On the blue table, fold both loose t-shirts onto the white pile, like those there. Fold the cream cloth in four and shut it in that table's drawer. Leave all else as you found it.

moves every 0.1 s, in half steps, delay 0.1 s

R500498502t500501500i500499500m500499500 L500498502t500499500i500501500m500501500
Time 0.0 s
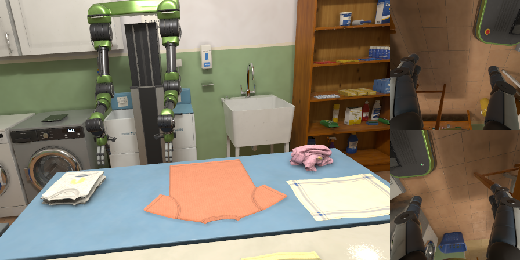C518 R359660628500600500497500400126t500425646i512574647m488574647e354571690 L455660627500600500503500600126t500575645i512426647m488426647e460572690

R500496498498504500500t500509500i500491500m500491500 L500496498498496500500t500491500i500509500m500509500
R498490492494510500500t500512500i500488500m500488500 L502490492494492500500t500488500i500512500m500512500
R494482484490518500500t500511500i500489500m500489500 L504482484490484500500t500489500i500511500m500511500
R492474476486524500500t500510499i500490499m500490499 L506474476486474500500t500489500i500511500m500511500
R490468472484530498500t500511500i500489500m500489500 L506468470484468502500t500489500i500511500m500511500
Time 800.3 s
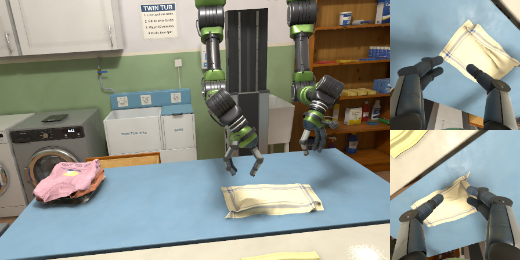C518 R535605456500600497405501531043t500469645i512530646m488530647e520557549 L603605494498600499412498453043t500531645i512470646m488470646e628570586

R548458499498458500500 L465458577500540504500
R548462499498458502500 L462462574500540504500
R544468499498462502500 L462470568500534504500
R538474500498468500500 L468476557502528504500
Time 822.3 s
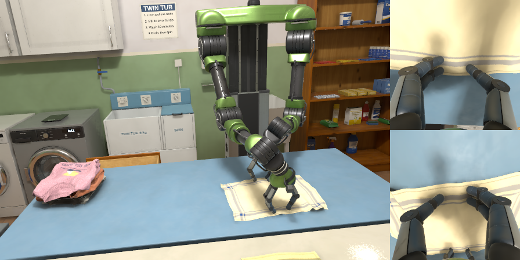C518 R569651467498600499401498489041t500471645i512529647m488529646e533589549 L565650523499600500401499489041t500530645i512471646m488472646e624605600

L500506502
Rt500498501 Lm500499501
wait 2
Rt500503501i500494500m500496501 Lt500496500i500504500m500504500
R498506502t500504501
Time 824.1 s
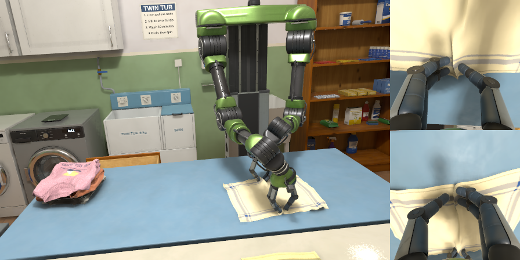C518 R570650466498600499401498489010t500482646i512509647m488509647e534589549 L565651523499600500401499489012t500513645i512484646m488484646e624605600

Rt500506500i500494500m500494500 Lt500495500m500504500
Rt500506499i500494499m500494499 Lt500495500i500504501m500504501
Rt500507499i500494499m500494499 Lt500495500i500504501m500504501
Lt500495500i500505500m500504500
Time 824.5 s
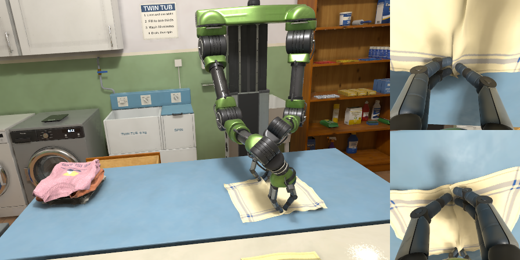C518 R570650466498600498401498489002t500485646i512504647m488505647e534589549 L565650523499600500401499489002t500508646i512488647m488489646e624605600

Rt500507497i500495497m500495497 Lt500494500i500505500m500505500
R496508504t500518492i500486493m500486493 Li500506500m500505500
Rt500527485i500479488m500479488 Lt500498499m500506499
Rt500529484i500477487m500477487 L502508502t500491496i500507497m500507497
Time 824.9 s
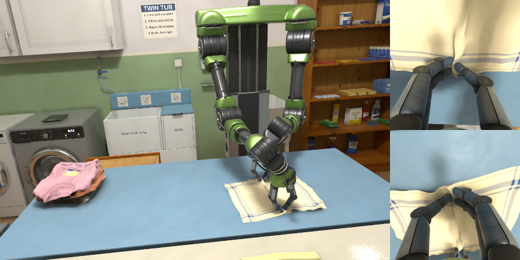C518 R569650466497600498401497490000t500487645i512503647m488504647e534589549 L565650523499600500401499489001t500507647i512489648m488489648e624605600

L502506502t500480489i500515493m500515493
Lt500471483i500522489m500521489
R500508504 Lt500470481i500523488m500523488
L502506504m500522489
R500506504
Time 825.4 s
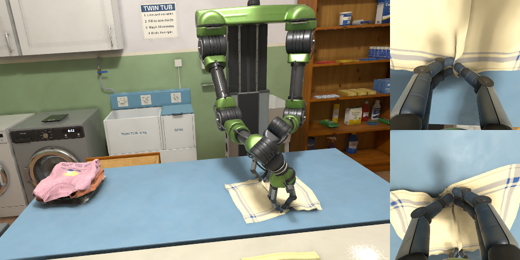C518 R569650466497600499401497489000t500488645i512502646m488504647e534589549 L564650523499600500401499489000t500506646i512491647m488491647e624605600

hold
hold
hold
R500508502 L502508504
hold
L502506504
R500506504
hold
L502508504
hold
R500508504 L502506504
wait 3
R500506502
L502508504
hold
hold
R500498504 L502500502
R499488506 L504490502
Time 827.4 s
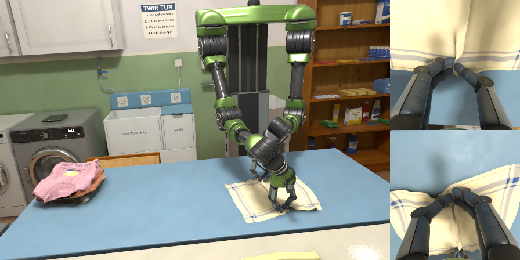C518 R569650466497600499401497489000t500488645i512502646m488504647e534589549 L564650523499600499401498489000t500506646i512491647m488491647e624605600

R501474506500502498500 L504476500502502500500
R501458506498502498500 L504460500
R503448506m500478488 L502450502
R503446506496502500500t500525486i500479488 L504446502498502500500
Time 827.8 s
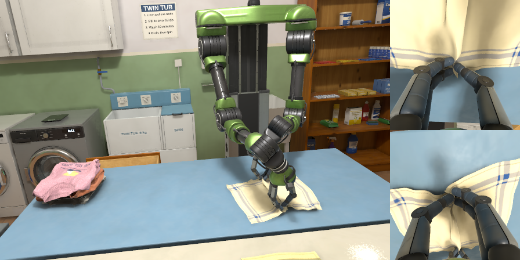C518 R569646467498600498401498490000t500490644i512502646m488504647e533590551 L565647522498600500401498490000t500506646i512490647m488491647e624605599

R503448506496500500500 L503448506
R504448504 L504448504t500474483
R506446505496500498500 L504448504
R506446505 L506448505498500500500
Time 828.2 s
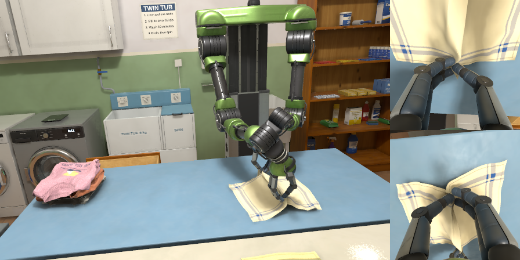C518 R570638468498600497400498490000t500490644i512502646m488504647e533591552 L565638523498600499400498490000t500503645i512492646m488492646e623605598

R508446505496500500500 L505446507
R508446505496500500500 L507446507498500502500
R510446505496500500500 L507446507
R510446505 L509448507
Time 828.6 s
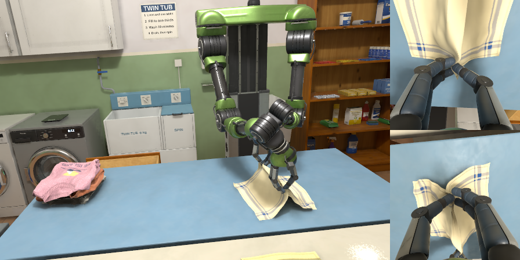C518 R571629468499600494400499490000t500490644i512502646m488504647e534591552 L566629523498600498401498490000t500503645i512492646m488492646e623605597

R511446505496500500500 L511448507
R513446507 L513450509500500502500
R517448508496500500500 L515450510
R519448510 L517450512
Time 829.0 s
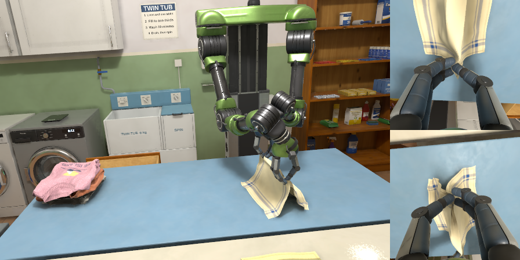C518 R573622469499600493400499490000t500490644i512502646m488504647e535590552 L568622524497600498401497490000t500503645i512492646m488492646e622605596

R519448508496500498500 L519450512
R521450510 L521450512498500502500
R521450510 L521452510
R521452508498500500500 L519452510
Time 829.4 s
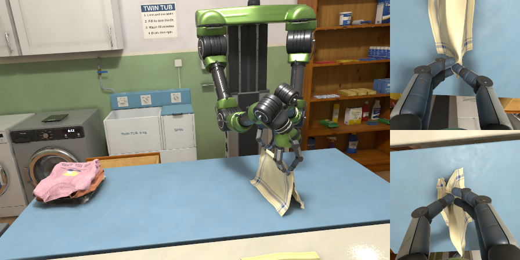C518 R576614470500600491400500490000t500490644i512502646m488504647e536590551 L571614525496600497401496490000t500503645i512492646m488492646e622604595

R519456508 L517458510
R517462506 L515464510
R513470505 L513472507
R511478505 L509480507
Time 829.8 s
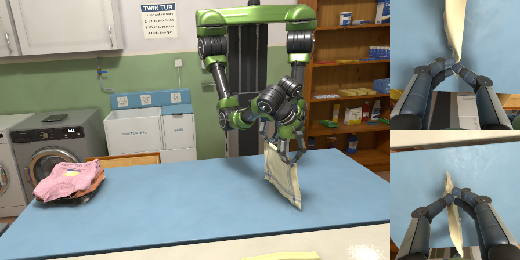C518 R579607472500600491400499490000t500490644i512502646m488504647e538588550 L574607526496600497401495490000t500503645i512492646m488492646e622604593

L506488505
hold
hold
hold
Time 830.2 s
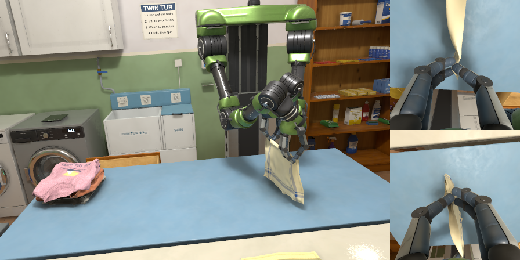C518 R580605472500600491400499490000t500490644i512502646m488504647e538588549 L575605527496600497401495490000t500503645i512492646m488492646e622604592

hold
hold
L500498504
hold
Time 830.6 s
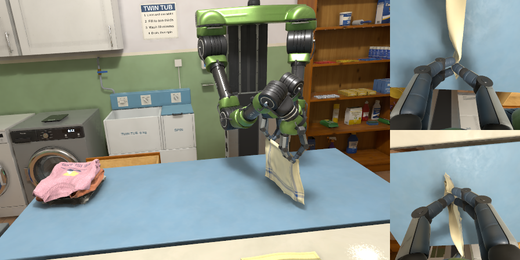C518 R580605472500600491400499490000t500490644i512502646m488504647e538588549 L575605527496600497401496490000t500503645i512492646m488492646e622604592

hold
hold
hold
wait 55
R506500505498502502500 L508502505
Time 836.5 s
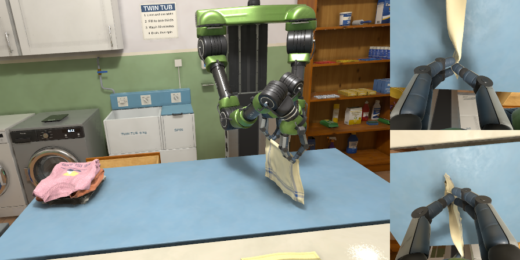C518 R580605472500600491400499490000t500490644i512502646m488504647e538588549 L575605527496600497401496490000t500503644i512492646m488492646e622604592

R513502507498502504500 L515504508
R525506515495502508500 L525506513500502502500
R532510518495500510500 L532510518500502504500
R538514520497500510500 L538514520
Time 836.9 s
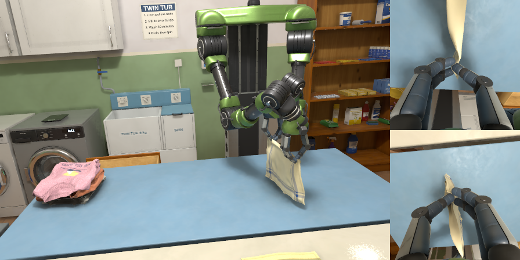C518 R582606473497599489400496491000t500490644i512502646m488504647e540588551 L578606528495600497401495491000t500503644i512492646m488492646e624605595

R540516518497500508500 L540516518500502504500
R540518518497500506500 L540518518500500504500t500475484
R538518516498500504500 L538518518499500506500
R539520514498500504500 L536520516
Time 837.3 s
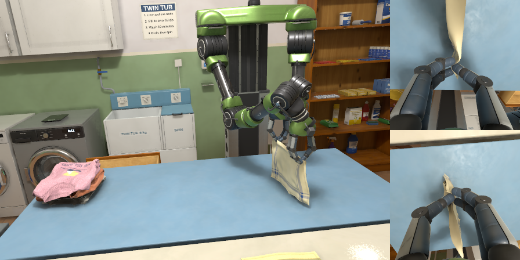C518 R589609476493599488401492491000t500490644i512502646m488504647e543589553 L584609531492600496401492491000t500502644i512492646m488492646e627606601

R539522512497502506500 L537524514499500506500
R537524510 L537526510
R537526508497500506500 L537528510499500506500
R536526506497500506500 L535528508499500506500
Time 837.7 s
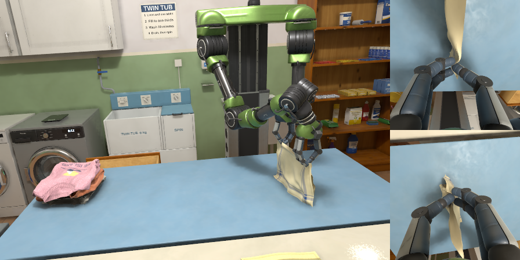C518 R595613478490599487401489492000t500490644i512502646m488504647e546589554 L590613532489599496401489491000t500502644i512492646m488492646e630606607

R536528504497500506500 L536528506499500506500
R534530504497500506500 L534530506499500506500
R534530504497500506500 L534530506499502506500
R532530503497500506500 L534532506
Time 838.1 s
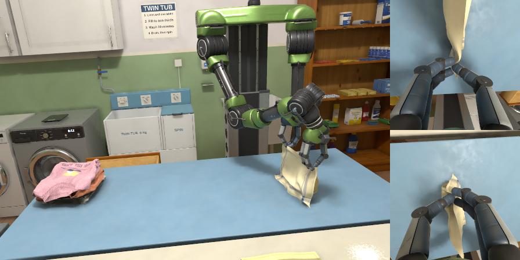C518 R601618478487598486401485492000t500490644i512502646m488504647e549588555 L596618533485599496402485491000t500502644i512492646m488492646e631607612

R534530504497500506500 L534532506499500506500
R532532503 L532532505
R532532503497500506500 L532532505499500506500
R532532503 L532532505
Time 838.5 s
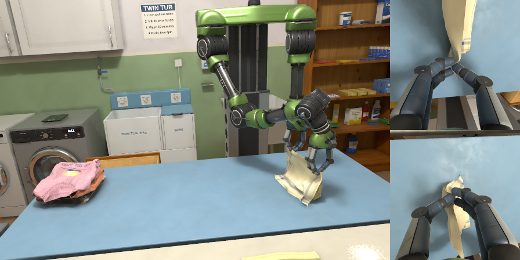C518 R606623478484598485402482492000t500490644i512502646m488504647e552587555 L601623533482598496402482491000t500502644i512492646m488492646e631607616

R532530503497502506500 L532532505499500506500
R532530505497502506500 L532534505
R532532505 L532534505499500506500
R530532505497500506500 L532534505
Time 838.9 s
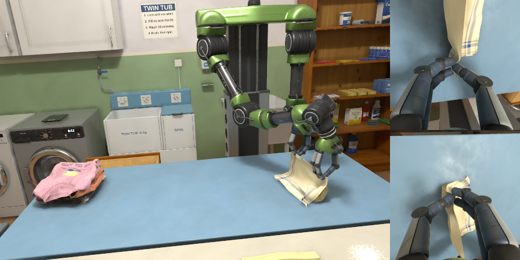C518 R611629479480597485403479493000t500490644i512502646m488504647e555586555 L607628533479598495403479491000t500502644i512492646m488492646e631606619

R530532503 L530534505499500506500
R530532503497500506500 L530534505
R530532503 L530534505501500506500
R532534503497500506500 L530534505
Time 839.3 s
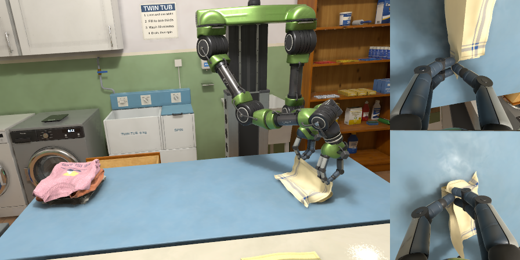C518 R616634479477596484403476493000t500490644i512502646m488504647e559584555 L612634534476597495403476491000t500502644i512492646m488492646e630606621

R530534503 L530534505499502506500
R530532503497500506500 L530534505
R530532505 L529534507500500504500
R530530503498500504500 L531532507500500504500
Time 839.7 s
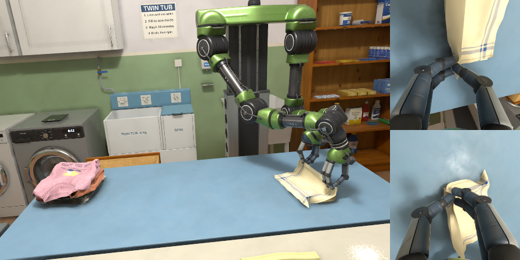C518 R621640480474595483404473493000t500490644i512502646m488504647e563581554 L617639534473596495404473492000t500502644i512492646m488492646e629606621

R532530503498500504500 L532532505499500506500
R534530504497500506500 L534530506
R534526504497500506500 L534528506500500504500
R530522503 L532524505500500504500
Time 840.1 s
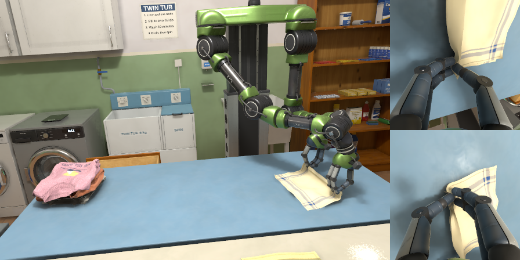C518 R627645480471594482405470493000t500490644i512502646m488504647e568576552 L622644535470595494405470492000t500502644i512492646m488492646e628606621

R526516505498500504500 L528518505
R520512504 L522514504502502502500
R514508504 L516510504
hold
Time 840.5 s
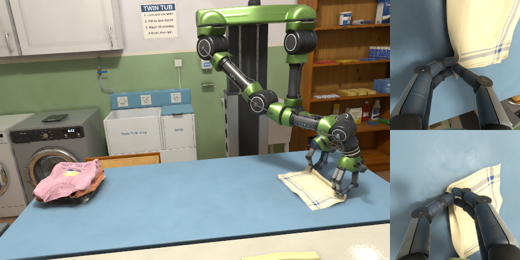C518 R631647480469593482406468493000t500490644i512502646m488504647e572572550 L626647535468595495406468492000t500502644i512492646m488492646e628606620

L502502504500500500500
L500500504
R500498502
hold
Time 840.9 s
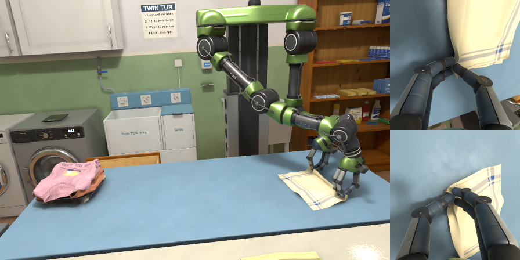C518 R631648480469593482406468493000t500490644i512502646m488504647e573571550 L627648535468595494406468492000t500502644i512492646m488492646e628606620

hold
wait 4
R498494502t500522488i500481489m500481489 L500498504t500478486i500519490m500519490
R500492502t500509495i500496496m500495496 L500496504t500493494i500507495m500507495
R500492502t500492500i500514499m500512499 L500494502t500514500i500491499m500491499
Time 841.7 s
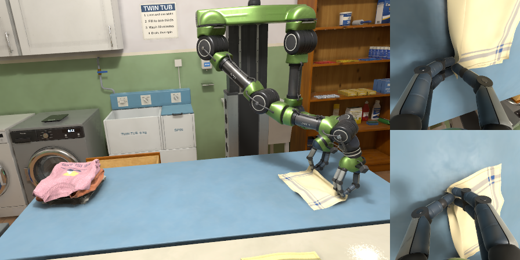C518 R631647480469593482406468493000t500490644i512503646m488504646e573571550 L627647535468595494406468492000t500502644i512492646m488491646e628606620

R500490502500500498500t500485502i500520500m500520500 L500492502500500498500t500518501i500484500m500485500
R500490502t500482503i500522501m500522501 L502492502t500524502i500483501m500483501
R500492504t500488502i500514501m500514501 L502492502500500498500t500515501i500489501m500489501
R500492504500500498500t500496500i500506500m500505500 L502492502500500498500t500507501
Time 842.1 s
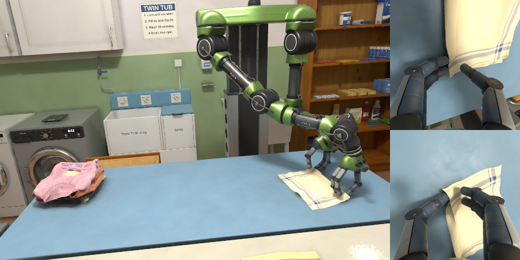C518 R632646480470594482405468493031t500475646i512523646m488524646e572571550 L627647535469595495406468492031t500524645i512476646m488477646e628606620

R502492504i500501500 L502492502
R502492504 L502492500500500498500
R500492504502500498500 L500492500
L500494500500500498500
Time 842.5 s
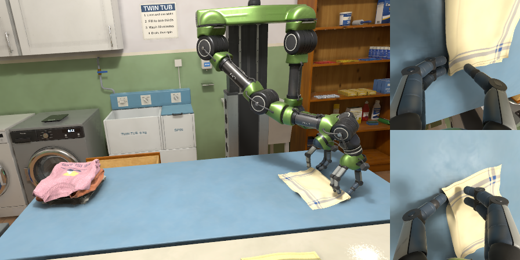C518 R632645481471594482405469493032t500475645i512524646m488524646e572571551 L628645535469595495405469491033t500525646i512476646m488476646e628606619

R498494502
R498496502
L498498502
hold
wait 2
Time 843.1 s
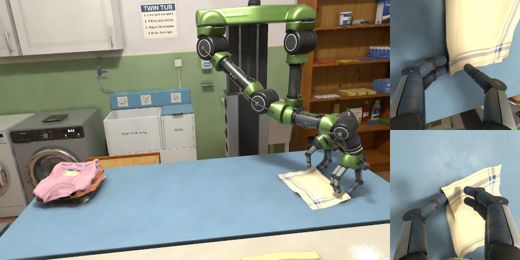C518 R632645481471594483405470493032t500475645i512524646m488524646e572571550 L628645535470595495405470491033t500525646i512476646m488476646e628606619

hold
R496498502 L496498502
hold
hold
R496498502
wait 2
R496486504500500498500 L498486502500500498500
R496472504501500494500 L498472502500498496500
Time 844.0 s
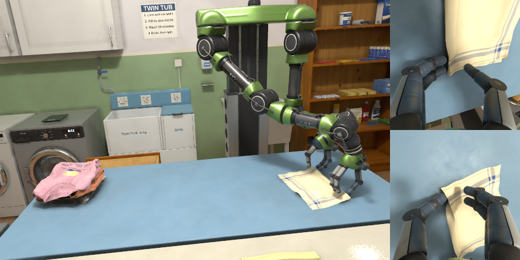C518 R632645481471594483405470493032t500475645i512524646m488524646e572572550 L628645535470595495405470491033t500525646i512476646m488476646e628606619

R493450505501500490500 L500450502501498492500
R491434505504500486500 L500434502501496490500
R483424506506502483500 L504430504501492490500
R471424509508502483500 L508434505501486490500
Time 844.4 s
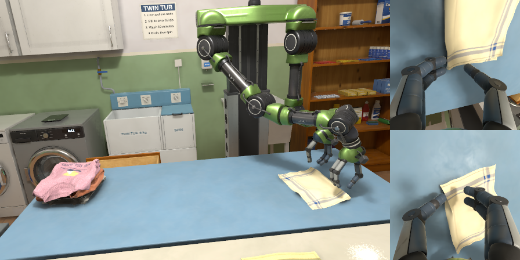C518 R631636481478596484403476493032t500475645i512524646m488524646e568577552 L628636535475597495404474489033t500525646i512476646m488476646e629606619

R457432511508502483500 L511444507503484492500
R444440512506502485500 L513452509503482494500
R432450511505502489500 L515460514503484494500
R426456512505502490500 L514468516502484496500
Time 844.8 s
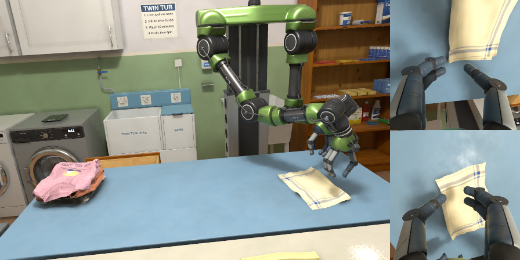C518 R624626483487598488401486493032t500475645i512524646m488524646e560583555 L630628536479598494405478480033t500525646i512476646m488476646e628606619

R422464512505502490500 L514474518502486496500
R420468511505502490500 L514478518502488496500
R418474511505500492500 L514482518502488496500
R418478511505500492500 L514486518502490496500
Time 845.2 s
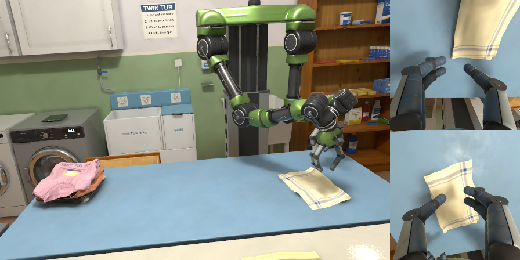C518 R612620484492599490401491494032t500475645i512524646m488524646e552588557 L633624539481598494406480473033t500525646i512476646m488476646e628606620

R416482513505500494500 L514488518502490496500
R416484511503502494500 L514490518502490496500
R416488511503502494500 L514490518500490496500
R416490511503502494500 L514492518500490496500
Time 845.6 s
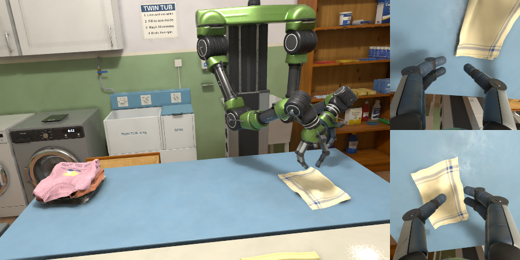C518 R599618486496600492400495494032t500475645i512524646m488524646e545593560 L636623541483598494407482467033t500525646i512476646m488476646e627606622

R416492511505502494500 L516494520500490498500
R418494511505500494500 L514496520502492498500
R426494510503500494500 L512496517502494498500
R437496509502500496500 L511498513502494498500
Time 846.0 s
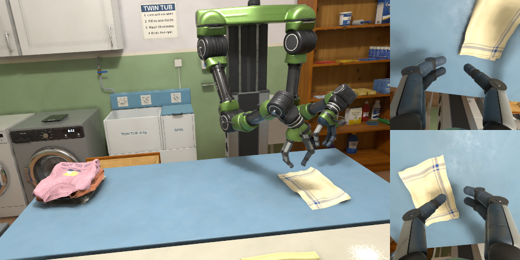C518 R586617487499600494400499494032t500475645i512524646m488524646e538596563 L638622544485599494409483463033t500525646i512476646m488476646e625606623

R451496507 L509498511
R463498506 L507498509500496498500
hold
hold
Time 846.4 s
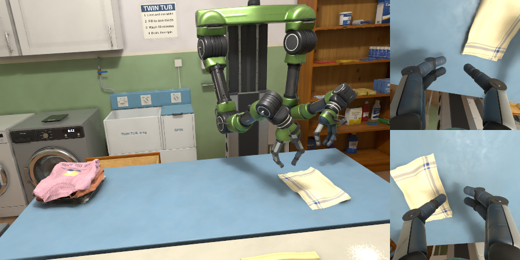C518 R580617488500600494400500495032t500475645i512524646m488524646e535597564 L640622545486599494409484461033t500525646i512476646m488476646e624606624

R496500504500500498500
hold
hold
R498498502
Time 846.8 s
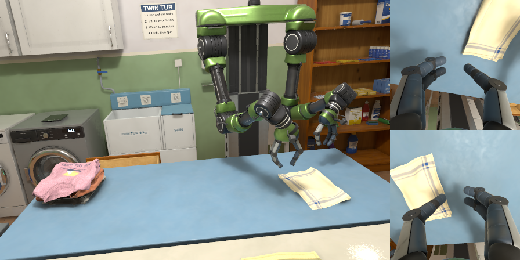C518 R579617488501600494400500495032t500475645i512524646m488524646e535597564 L640622545486599494410484460033t500525646i512476646m488476646e624606624

E502500
E514497
E538493
E568487
E599481
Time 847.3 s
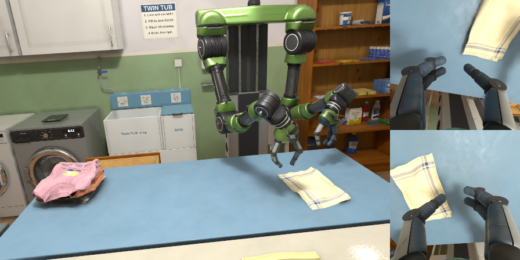C518 R579617488501600494400501495032t500475645i512524646m488524646e535597564 L640622545486599494410484460033t500525646i512476646m488476646e624606624

E626475
E645472
E656470
E658469
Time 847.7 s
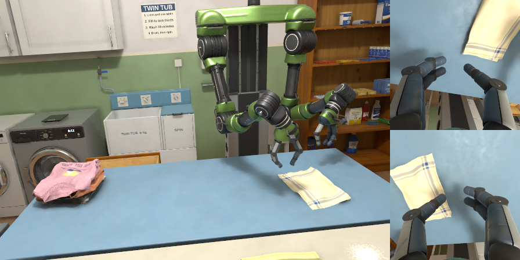C518 R579617488501600494400501495032t500475645i512524646m488524646e535597564 L640622545486599494410484460033t500525646i512476646m488476646e624606624

E650471
E634474
E609479
E579485
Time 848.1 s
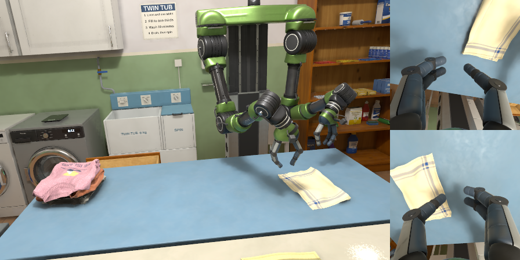C518 R579617488501600494400501495032t500475645i512524646m488524646e535597564 L640622545486599494410484460033t500525646i512476646m488476646e624606624

E546491
hold
hold
hold
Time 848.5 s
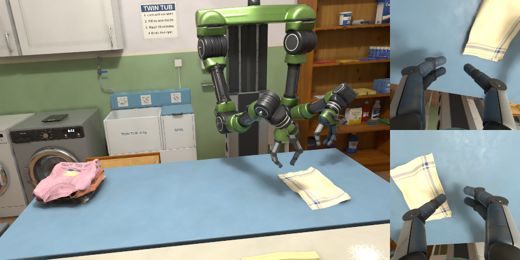C518 R579617488501600494400501495032t500475645i512524646m488524646e535597564 L640622545486599494410484460033t500525646i512476646m488476646e624606624

hold
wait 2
E497501
E484504
E459509
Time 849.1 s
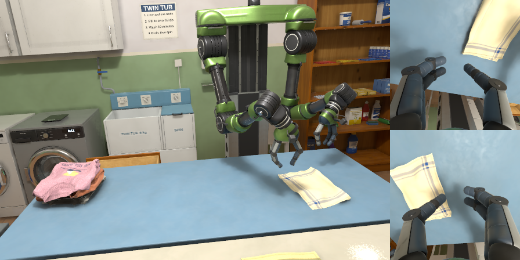C518 R579617488501600494400501495032t500475645i512524646m488524646e535597564 L640622545486599494410484460033t500525646i512476646m488476646e624606624

E428516
E398522
E372528
E353532
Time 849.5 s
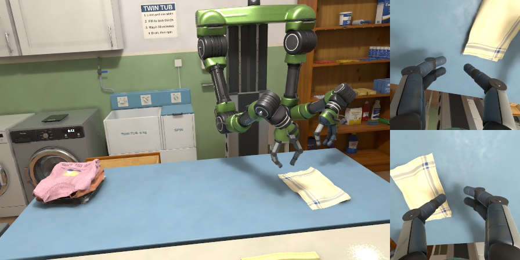C518 R579617488501600494400501495032t500475645i512524646m488524646e535597564 L640622545486599494410484460033t500525646i512476646m488476646e624606624

E342535
E341535
E349533
E366529
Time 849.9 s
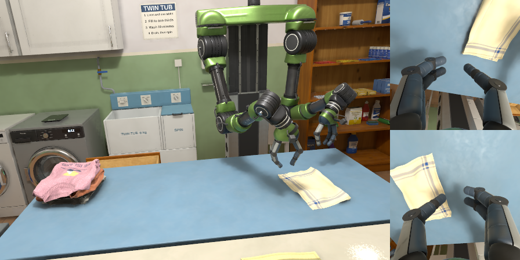C518 R579617488501600494400501495032t500475645i512524646m488524646e535597564 L640622545486599494410484460033t500525646i512476646m488476646e624606624

E391524
E422517
E455510
hold
